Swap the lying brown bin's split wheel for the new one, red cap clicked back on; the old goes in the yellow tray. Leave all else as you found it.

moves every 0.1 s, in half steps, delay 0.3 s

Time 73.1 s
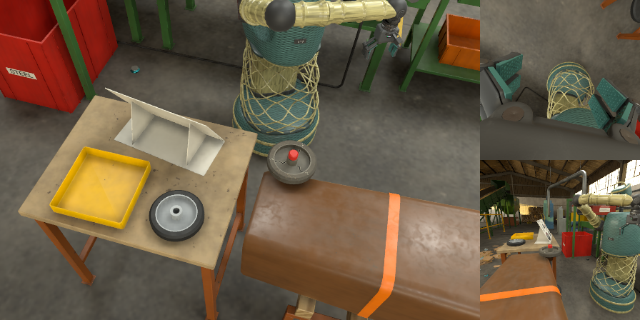C555 R657804611500600500402500481112e541736579

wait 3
Re501494498
Re502492497
Re503490495
Re503488495
R500502500e503484495
Re503484495
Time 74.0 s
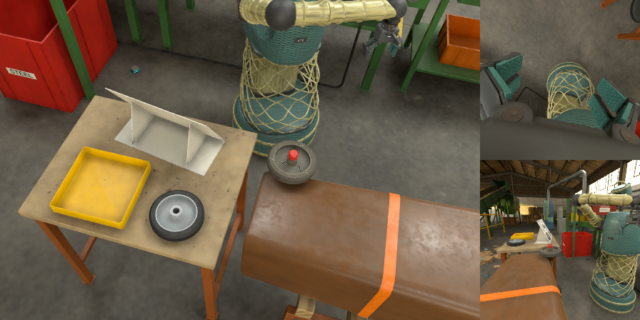C555 R657804611500600500402500481112e542735578

Re504482493
Re504480493
Re507478493
Re507478493
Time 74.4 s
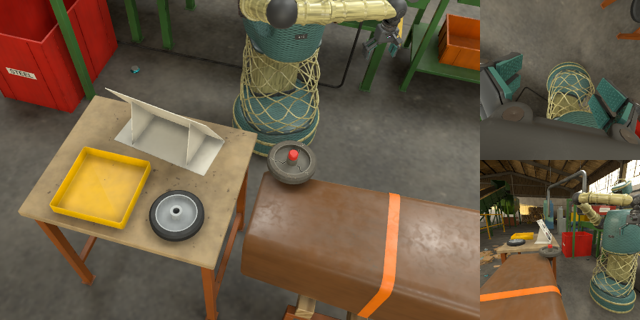C555 R657804611500600500402500481112e542732577

Re507476493
R499500502e507476493
Re507476493
Re507478493
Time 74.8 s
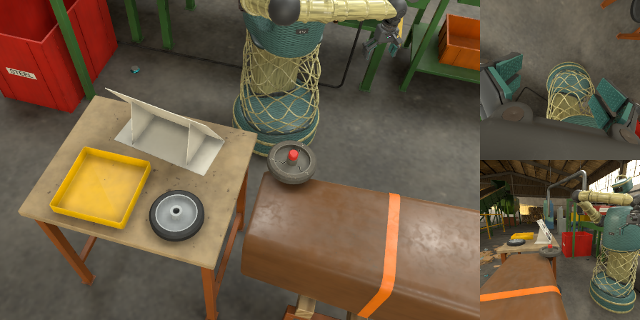C555 R657804611500600500402500481112e544727576

Re507476493
Re509476494
Re509478494
Re509478494
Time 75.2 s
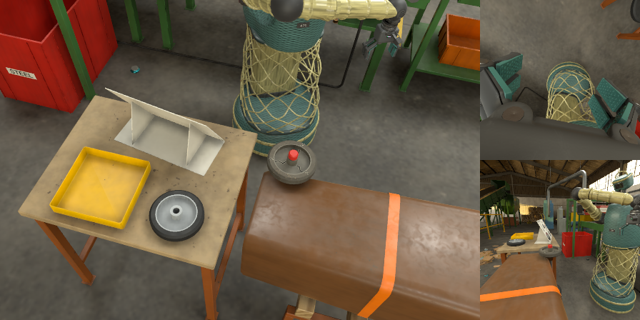C555 R657804611500600500402500481112e545722574

Re509476494
Re509476494
Re509478494
Re509478494
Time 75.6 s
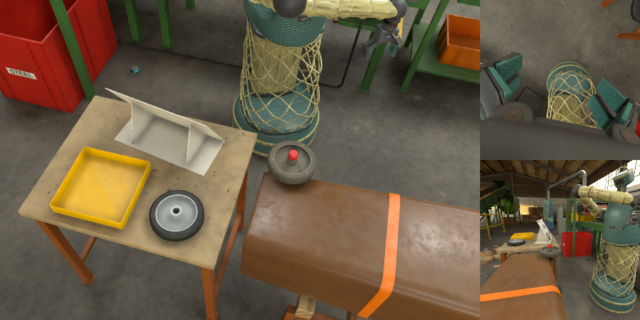C555 R657804611500600500402500481112e547717572

R500498500e509476494
Re509476494
Re509478494
Re508482495
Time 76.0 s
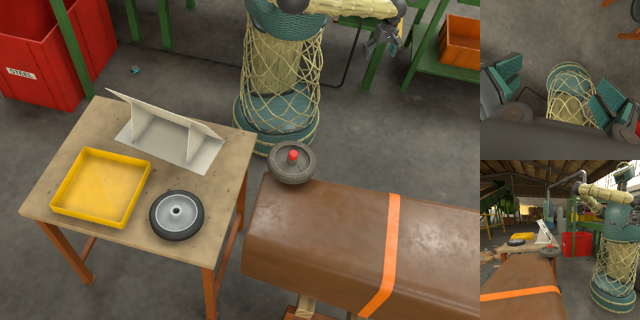C555 R657804611500600500402500481112e549712571

R500498500e507484497
Re504488498
Re504490498
hold
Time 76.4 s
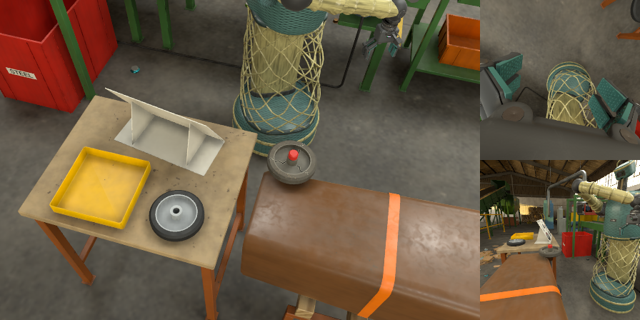C555 R657804611500600500402500481112e551707570

Re503492499
R499498502
hold
hold
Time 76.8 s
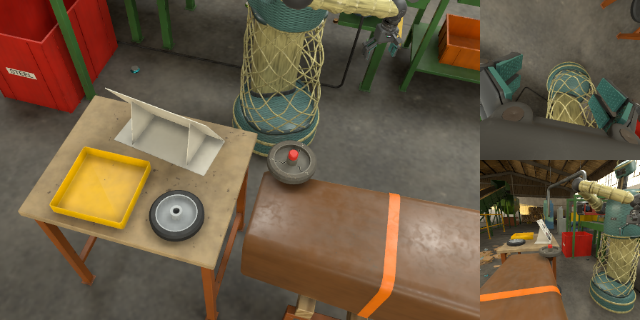C555 R657804611500600500402500481112e552705569

hold
hold
Re509474512
Re515442528
Re517432537
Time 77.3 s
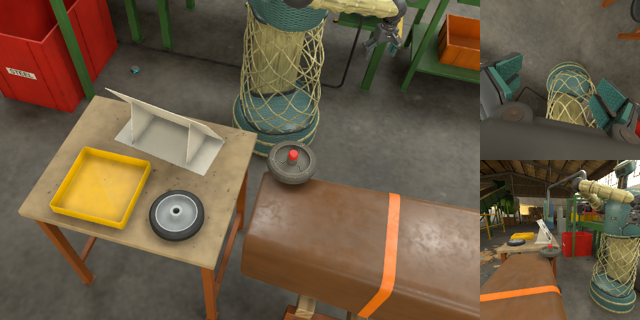C555 R657804611500600500402500481112e552704569

Re519436538
Re520438540
Re522440541
Re522444541
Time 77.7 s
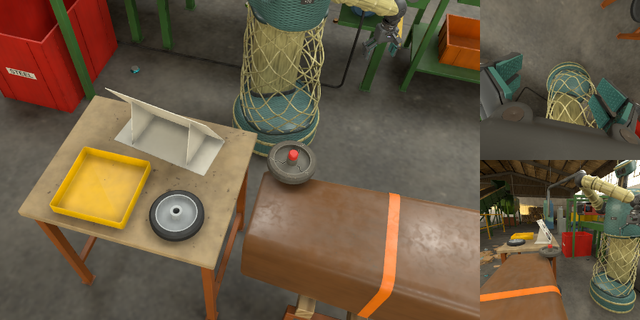C555 R657804611500600500402500481112e555695574

Re522446544
Re523450547
Re522456544
hold
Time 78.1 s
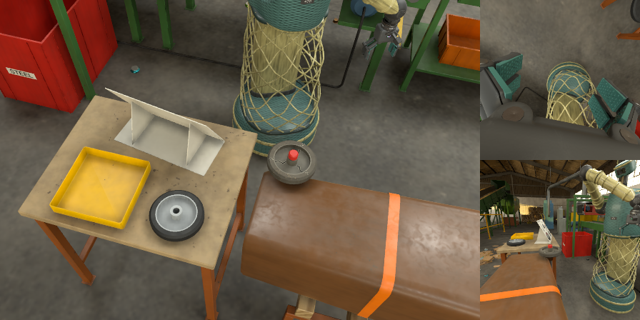C555 R657804611500600500402500481112e560682583

hold
R499500497
hold
hold
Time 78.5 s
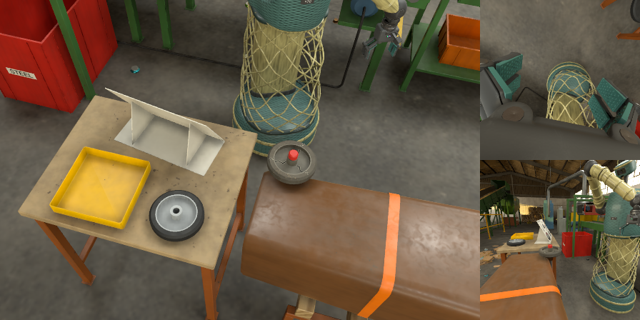C555 R657804611500600500402500481112e564673591

hold
B503500498
B511500492
B522500483
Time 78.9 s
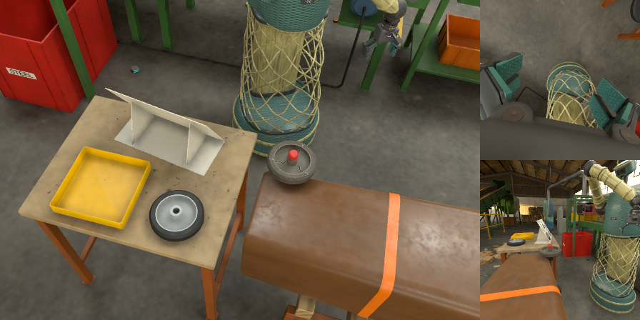C555 R657804611500600500402500481112e564673591

B533499475
R499502494 B542499468
R498500496 B550498463
R498500499 B557498457
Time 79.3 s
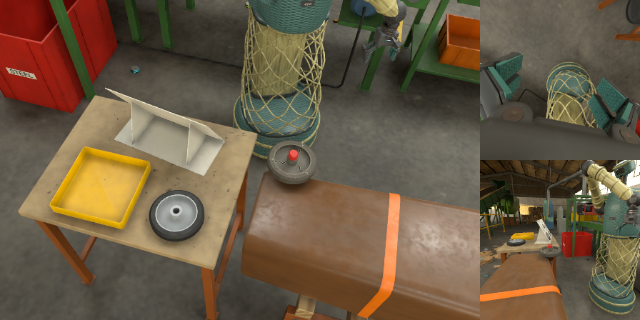C555 R655804602500600499401500484112e562673586

B562497455
B564497453
B565497453
B563497454
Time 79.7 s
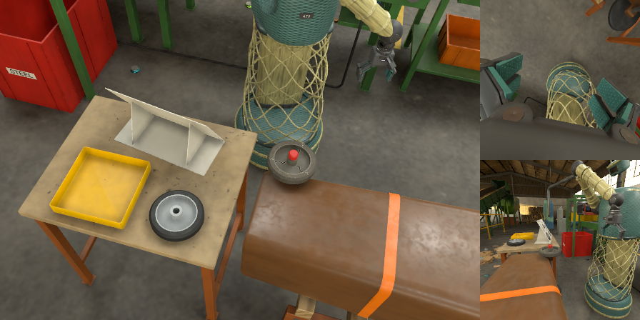C555 R643804570500600499400500496112e550673567

B558498458
B552498463
B545498466
B536499473
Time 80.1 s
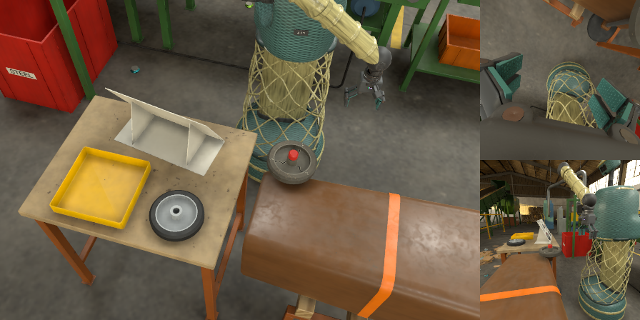C555 R624804533500600500401500510112e532673544

B526499482
R504498505e508494502 B515500490
R504498505e510494504
hold
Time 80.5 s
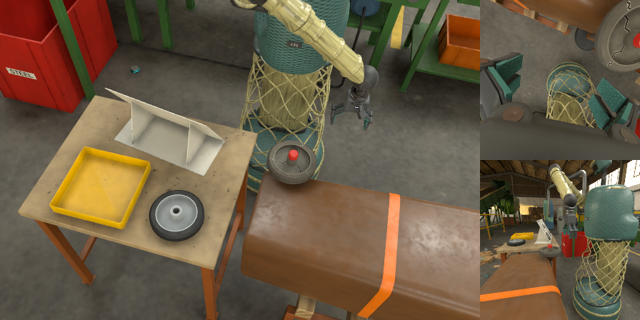C555 R609804510501600500402501520112e515674528

hold
hold
hold
hold
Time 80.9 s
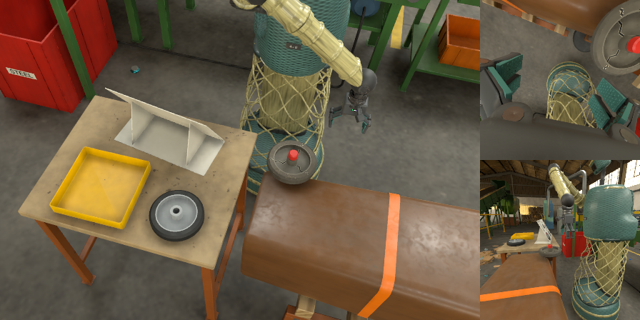C555 R609804509500600500402500520112e515673527

hold
hold
hold
R482500496500504500494
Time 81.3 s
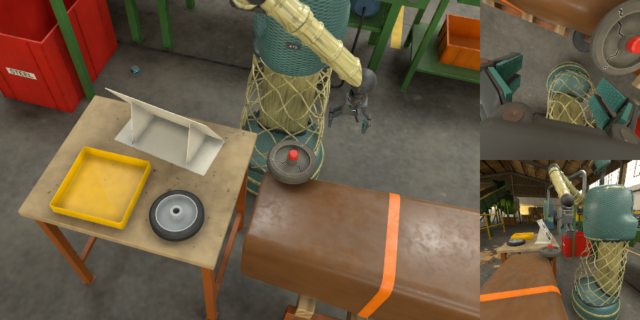C555 R608804509500600500402500521112e515673527

R463502491500508500487
R444502489500514500500
R431502486500522500493e457484513
R422504482500528500500e452480517
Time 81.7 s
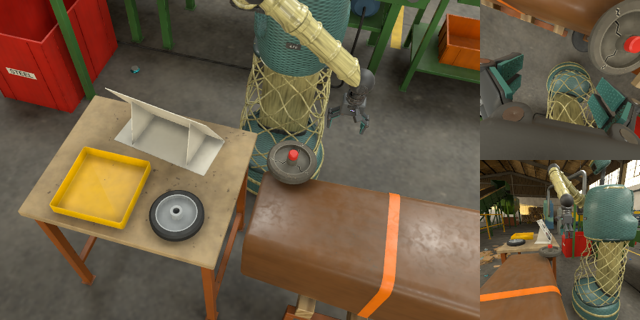C555 R604804508500600500403500523100e512672527

R417506482502530501493e449482518
R414508480502532501500
R411508481500534500492
R413510482499532502500e453486518
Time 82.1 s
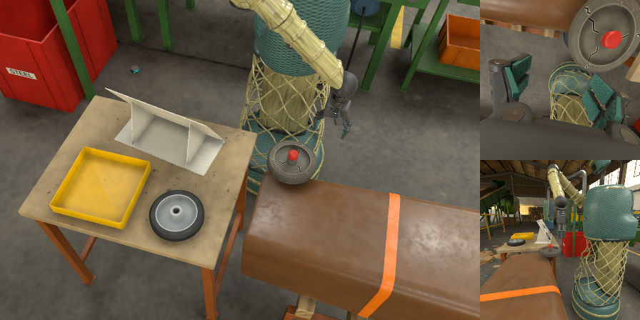C555 R590805505501600500408501539091e504670530

R415514481501530503493e462488516
R426518483502528501500
R435520484500524500493
R451524488499518502500
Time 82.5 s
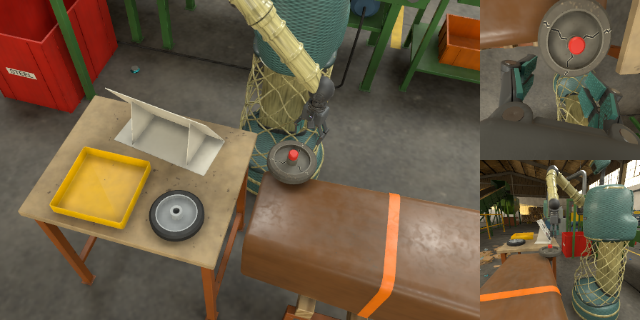C555 R571807501500600500420500560077e493667534

R471524494499510502500
R489516498499504502500
hold
R499500502
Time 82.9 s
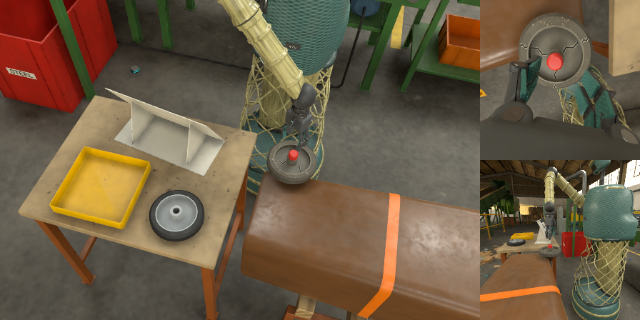C555 R558812497501600500431500572068e485667535

hold
R503502499
R512514491
R523530486e531520477
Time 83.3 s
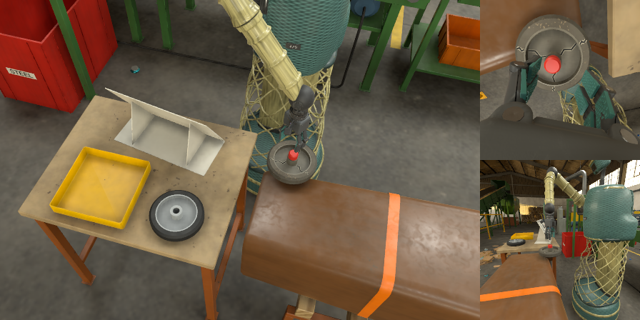C555 R557814497500600500432500573068e486667535

R519550488e538528469
R509560494e535530470
R503554499e527528475
R500540500e520520482
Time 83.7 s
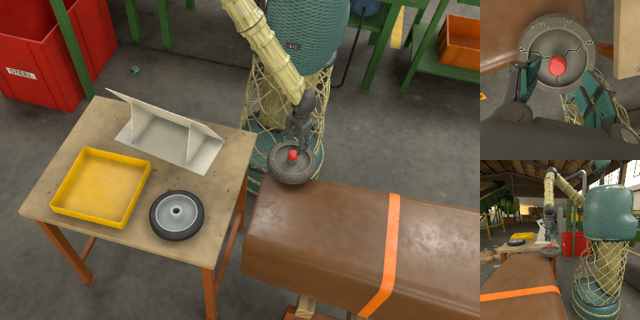C555 R561820495500600500432500573068e491671530

R500530500e516514489
R502524501e512512491
R502512501e508506495
Re503500499
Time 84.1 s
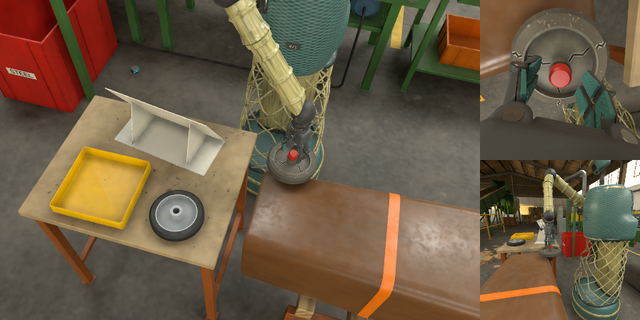C555 R561829495500600500432500573068e495676526

hold
R500500500500500500460
R500500500500500500460
R500500500500500500460
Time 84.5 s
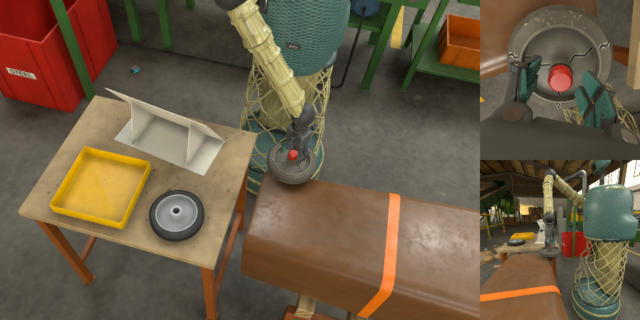C555 R561832495500600500432500573068e497677525

R500498500500500500460
R500498500500500500465
hold
hold
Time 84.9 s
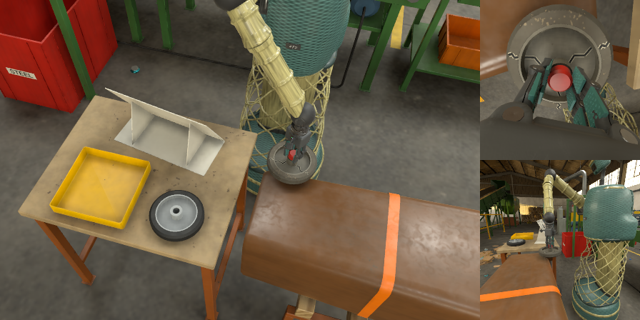C555 R561832495500600500432500573035e497677525

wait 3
R501498498
hold
hold
R501488498
R501478498
R500470500
R497468498e489482514
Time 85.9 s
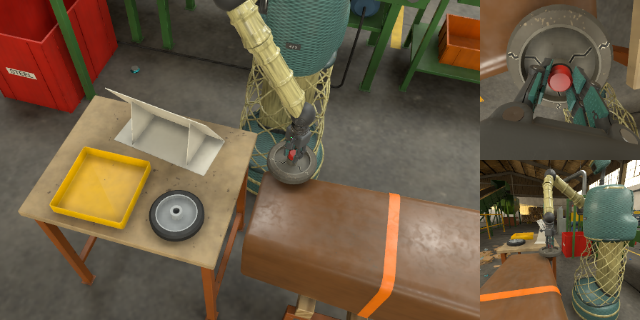C555 R561832495500600500432500573035e496678525

R486466492500504500500e478482517
R472466485500506500500e462486516
R450474471500508500500e446496516
R428486460502512501500e438504513
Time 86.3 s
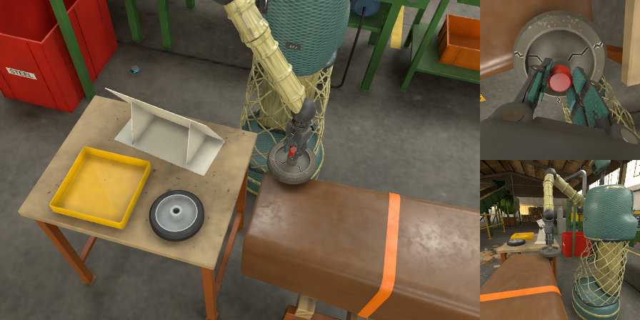C555 R560825494500600500432500573035e494674528

R416494453502516501500e434508511
R411496450500520500500e438508513
R409498449500522500500e442510514
R409500449499522502500
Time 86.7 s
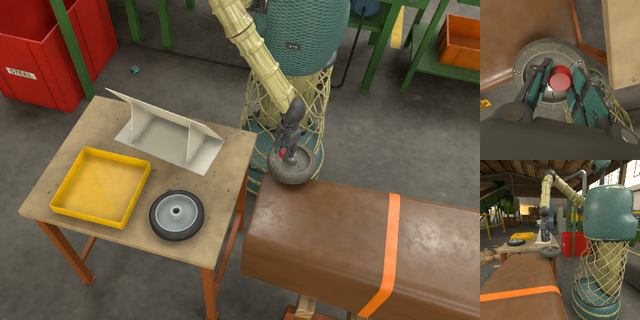C555 R548820488500600500438500579035e483673531

R410500447499522502500
R409502449499522502500
R409502449499522502500e454516509
R409502449500522500500e459518510
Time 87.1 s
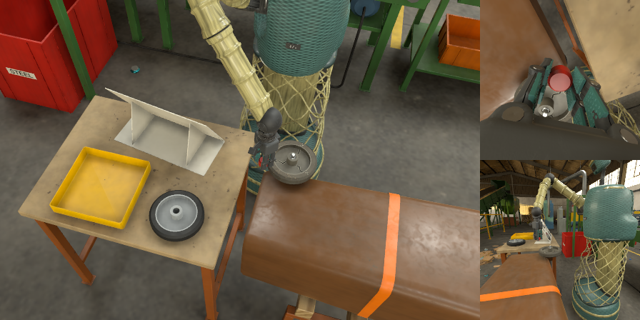C555 R528820476500600500452500588035e469676534

R412506448500520500500
R414518452499516502500
R425536458499512502500
R443554467499510502500
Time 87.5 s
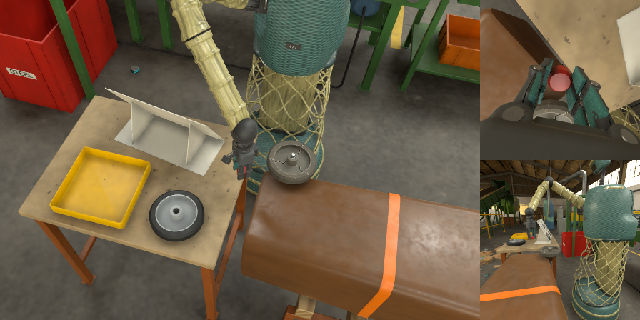C555 R508821465501600501467500594035e458680536

R466568479e500542474
R486574492497502501500e509540470
R498564499e511534474
R502550501
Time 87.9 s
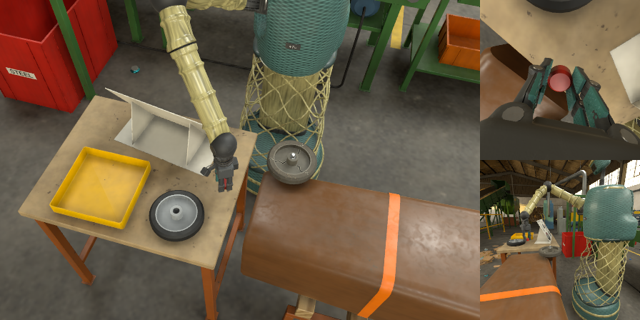C555 R492830457500600501476499597035e450690535

R502536501
R502524501
R502512501
R503506502500500500533
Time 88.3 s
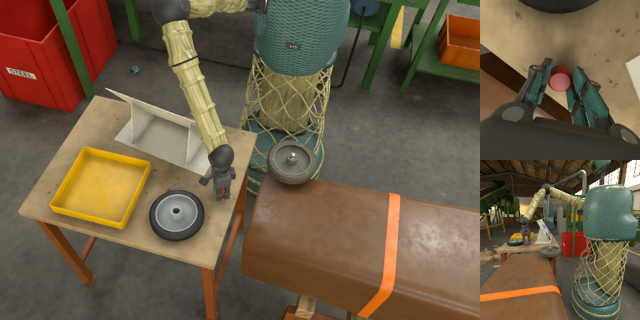C555 R491843456500600500476500597035e452698529

hold
hold
hold
hold
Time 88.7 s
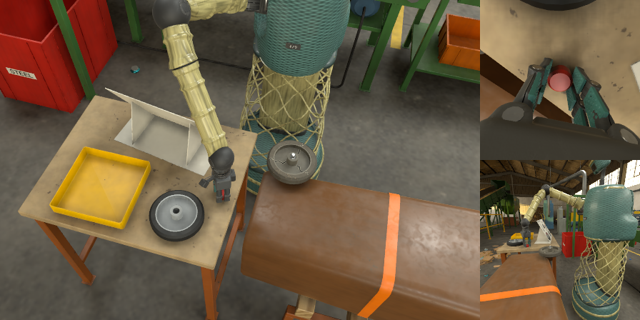C555 R492845456500600500476500597043e452700528

hold
R500476500
R502452501
R508428502e499454525
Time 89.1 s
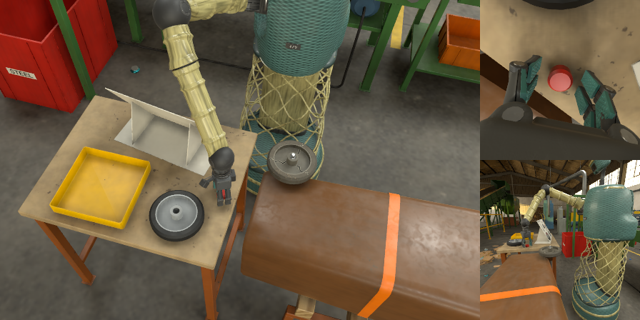C555 R492846456500600500476500597068e452700528

R518420509e504446528
R539424521500496500500e512444526
R559440534502492501500
R577460543502488501500
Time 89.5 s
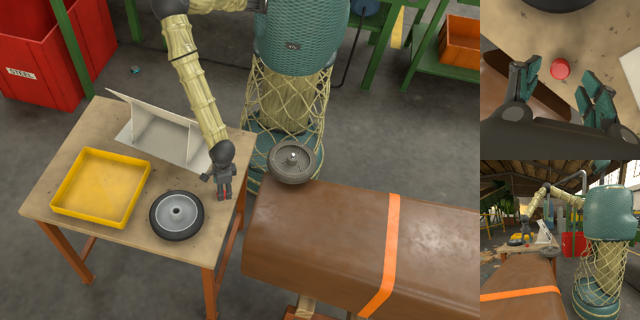C555 R493834457500600500476500597068e452694531

R587478549500484500500
R591492551501480498500e544474494
R592498552503476499500
R593498550500474500500
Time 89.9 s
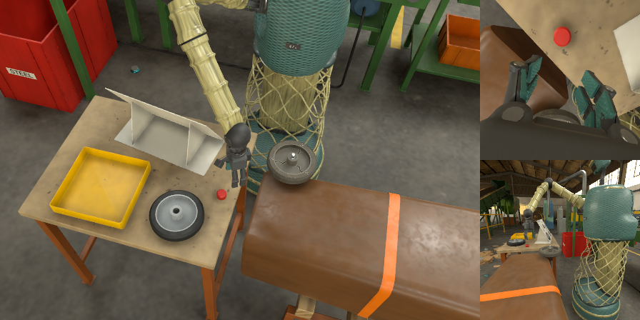C555 R507823465500600500469500595068e456683535

R592498552500474500500
R592498552501474498500e554486489
R592502552501476498500
R592504552501478498500
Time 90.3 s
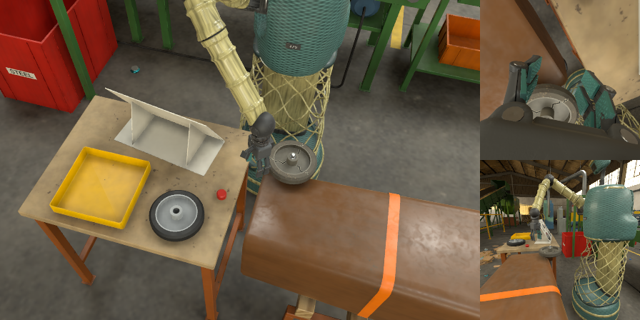C555 R529822477499600499450500587068e470677533

R591506551500478500500
R584514547500482500500e567498483
R571526541501486498500e566506480
R549544528
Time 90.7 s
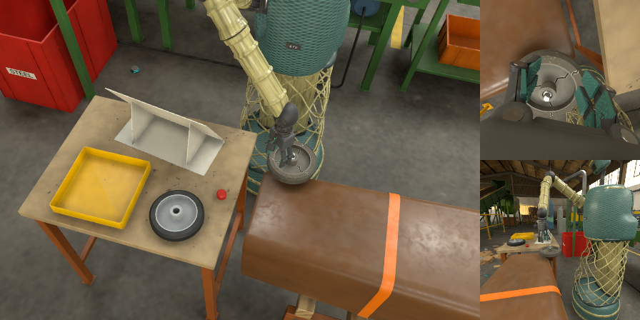C555 R547823487500600500437500578068e480675531

R527556514501496498500
R509552505
R502542501
R499532502e521516489
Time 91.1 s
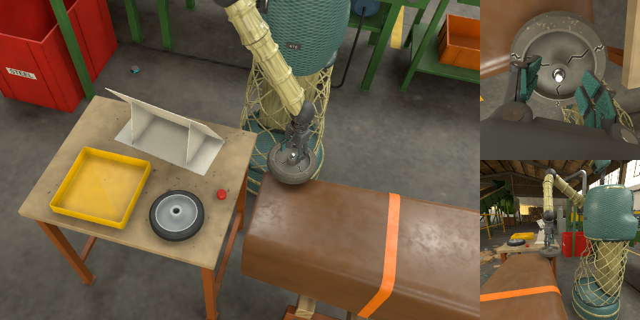C555 R561830495500600500431500572068e494676526

R499526502e521510492
Re510506495
R500504500
R500500500
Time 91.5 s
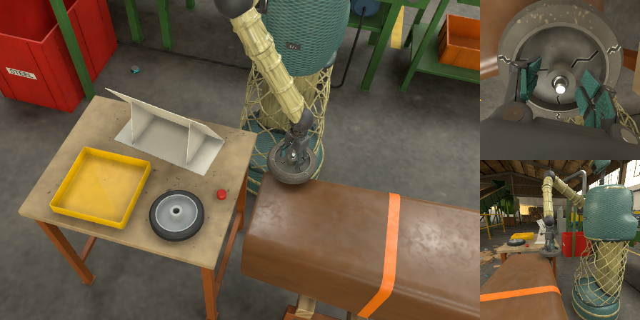C555 R561839495500600500430500572068e499682522

R502500501500500500460
R502498501500500500460
R500500500500500500460
R500500500500500500460
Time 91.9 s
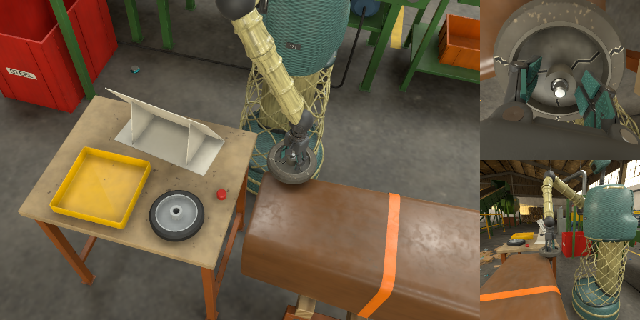C555 R561840495500600500430500572068e501682521

R501500498500500500490
R501500498500500500490
R500500500500500500490
hold
hold
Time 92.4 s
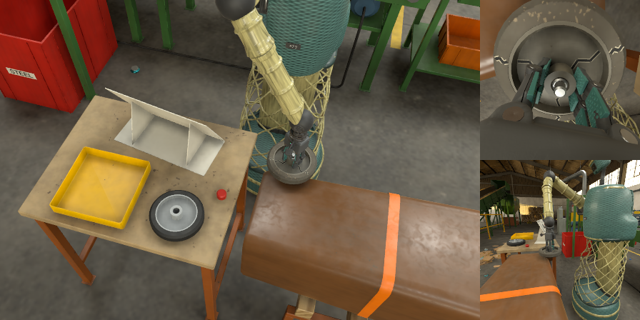C555 R561840495500600500430500572041e500682521

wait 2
R500486500
R501470498
R501450498
R500434500
R500416500e468454537
R497412498e463454541
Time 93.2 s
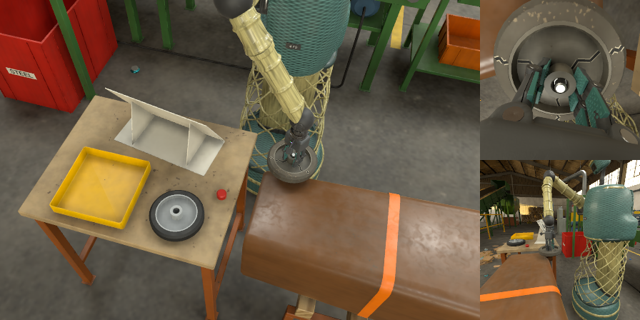C555 R561837495500600501430499572041e499681522

R481426486
R458448472
R436466456
R420480446e428510514
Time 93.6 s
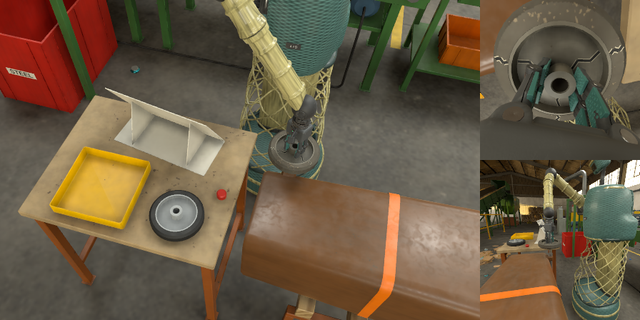C555 R560820495500600500430500572041e491673529

R414488442500502500500e432516512
R408492439497504501500e434520511
R408496439497506501500e439522512
R407496441500510500500e444522510
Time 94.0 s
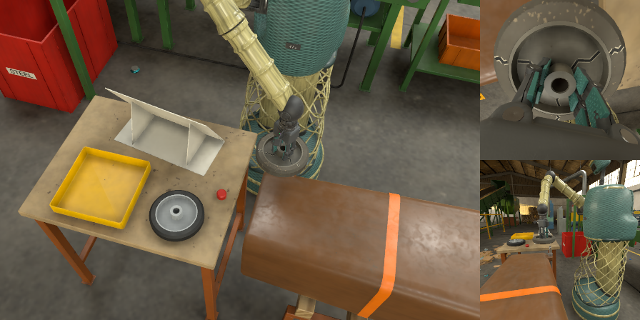C555 R545814485500600501430500572041e476673533

R407496441500514500500
R410494440499518502500
R408496439499522502500
R408496439499524502500e465522507
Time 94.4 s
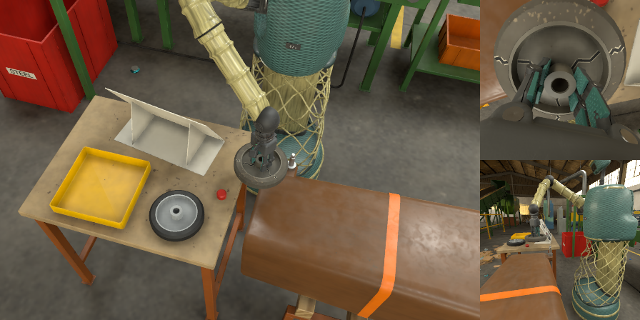C555 R525814471501600501435500576041e462678536

R410496440497526501500e472520504
R410494440497528501500e475520503
R409494442499530502500e476522501
R406494447499530502500e476524501
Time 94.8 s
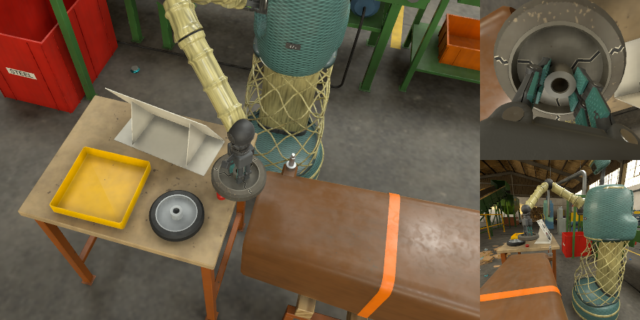C555 R504814458500600501448499586041e452684537

R399494459499532502500e472518507
R395494476497532501500e468512513
R393494495497532501500e462506524
R393494509500534500500e461502530
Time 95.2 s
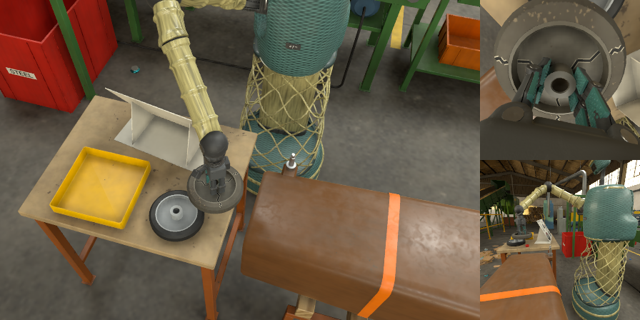C555 R481814445500600501472499596041e444690538

R392494518500534500500e460498534
R393492521499532502500
R395492525499528502500
R394494524501528503500
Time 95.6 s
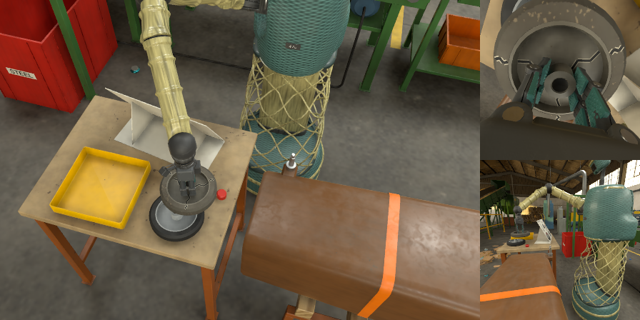C555 R460814446501600500494500600041e438691543

R394496524502528501500e464508532
R395494522500526500500e465508530
R396492523499522502500e464510532
R394492524499518502500e465512530
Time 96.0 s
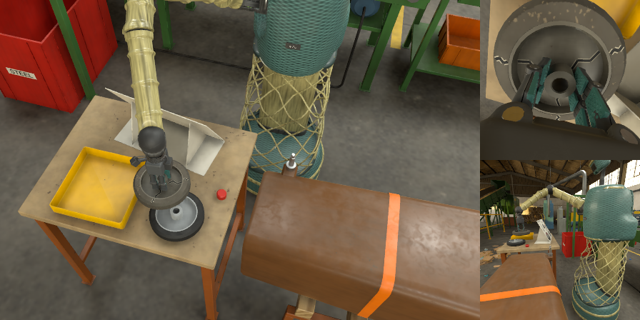C555 R436814451500600500517500599041e428692551

R394494524500516500500e466516528
R393494521500514500500
R395496522499508502500
R396502523499504502500
